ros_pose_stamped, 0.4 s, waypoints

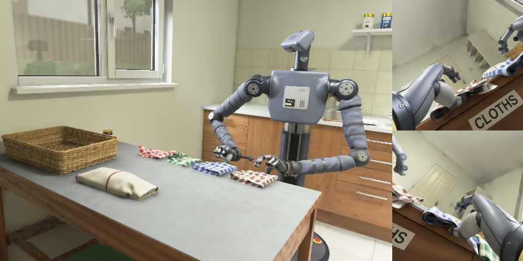R 417 -285 26, 92 -9 -37, 37 -4 93, 46, tips 15 17 124, 24 77 125, 6 77 125, -10 40 66, -21 39 60. L 451 -89 26, 79 -49 -38, -32 20 -93, 42, tips 16 -19 124, 24 -76 125, 6 -76 125, -10 -40 66, -21 -39 60. Base. Camera 1728 169 463, -89 -40 -21, -42 91 4
right_pose: {position: {x: 0.4166, y: -0.2849, z: 0.0256}, orientation: {x: 0.615, y: 0.555, z: 0.375, w: 0.415}}
right_gripper: {position: 0.0456}
right_thumb: {thumb_x: 0.0152, thumb_y: 0.0168, thumb_z: 0.1243}
right_index: {index_x: 0.0236, index_y: 0.0775, index_z: 0.1253}
right_middle: {middle_x: 0.0062, middle_y: 0.0772, middle_z: 0.1254}
right_ring: {ring_x: -0.0097, ring_y: 0.0402, ring_z: 0.0661}
right_little: {little_x: -0.0211, little_y: 0.0390, little_z: 0.0597}
left_pose: {position: {x: 0.4514, y: -0.0893, z: 0.0258}, orientation: {x: -0.403, y: 0.726, z: -0.486, w: 0.272}}
left_gripper: {position: 0.0421}
left_thumb: {thumb_x: 0.0159, thumb_y: -0.0187, thumb_z: 0.1244}
left_index: {index_x: 0.0236, index_y: -0.0758, index_z: 0.1253}
left_middle: {middle_x: 0.0062, middle_y: -0.0759, middle_z: 0.1252}
left_ring: {ring_x: -0.0101, ring_y: -0.0401, ring_z: 0.0657}
left_little: {little_x: -0.0214, little_y: -0.0389, little_z: 0.0595}
base: {forward: 0.0000, left: 0.0000, turn_left: 0.000}

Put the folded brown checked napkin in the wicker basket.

right_pose: {position: {x: 0.4156, y: -0.2846, z: 0.0305}, orientation: {x: 0.615, y: 0.555, z: 0.375, w: 0.416}}
right_gripper: {position: 0.0460}
right_thumb: {thumb_x: 0.0153, thumb_y: 0.0161, thumb_z: 0.1244}
right_index: {index_x: 0.0238, index_y: 0.0770, index_z: 0.1250}
right_middle: {middle_x: 0.0062, middle_y: 0.0772, middle_z: 0.1252}
right_ring: {ring_x: -0.0097, ring_y: 0.0403, ring_z: 0.0657}
right_little: {little_x: -0.0208, little_y: 0.0393, little_z: 0.0596}
left_pose: {position: {x: 0.4506, y: -0.0886, z: 0.0303}, orientation: {x: -0.403, y: 0.726, z: -0.487, w: 0.272}}
left_gripper: {position: 0.0457}
left_thumb: {thumb_x: 0.0153, thumb_y: -0.0166, thumb_z: 0.1244}
left_index: {index_x: 0.0236, index_y: -0.0770, index_z: 0.1254}
left_middle: {middle_x: 0.0063, middle_y: -0.0768, middle_z: 0.1252}
left_ring: {ring_x: -0.0104, ring_y: -0.0402, ring_z: 0.0659}
left_little: {little_x: -0.0211, little_y: -0.0390, little_z: 0.0600}
base: {forward: 0.0001, left: 0.0000, turn_left: 0.000}
